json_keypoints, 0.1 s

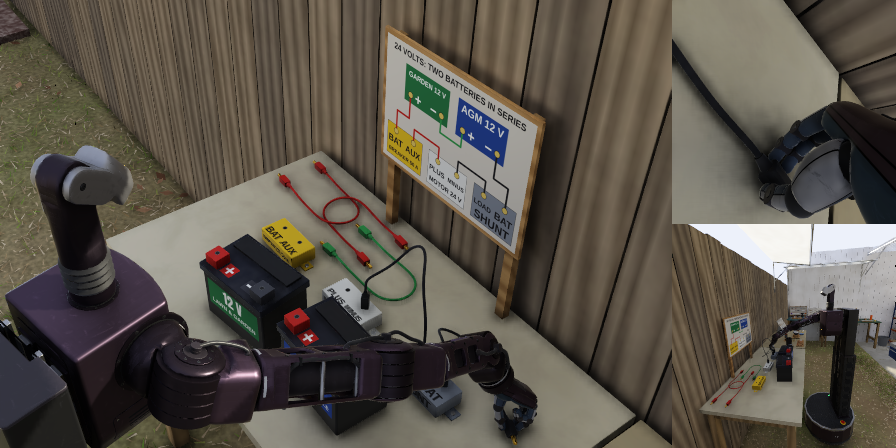R 605 -368 818, -26 -16 -95, 83 -53 -14, 17, tips 13 24 104, 20 53 105, 5 53 105, -8 34 55, -18 33 50. Base. Camera -298 -782 2115, 55 52 -65, 69 -73 0
{"arm": {"points": [636.0, -348.9, 932.1, 589.3, -357.7, 820.4, 620.3, -377.5, 815.2], "thumb": [12.7, 23.7, 104.5], "index": [20.1, 53.4, 105.2], "middle": [5.4, 53.4, 105.4], "ring": [-8.2, 33.8, 55.4], "little": [-17.9, 32.5, 50.2]}, "base": [0.0, 0.0, 0.000]}

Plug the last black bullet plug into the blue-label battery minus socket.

{"arm": {"points": [635.0, -349.0, 933.5, 595.5, -362.4, 820.6, 612.2, -373.1, 817.8], "thumb": [14.7, 46.0, 97.5], "index": [18.5, 45.2, 102.7], "middle": [4.9, 46.3, 101.8], "ring": [-8.2, 33.8, 52.5], "little": [-17.4, 32.5, 48.7]}, "base": [0.0, -0.1, 0.000]}
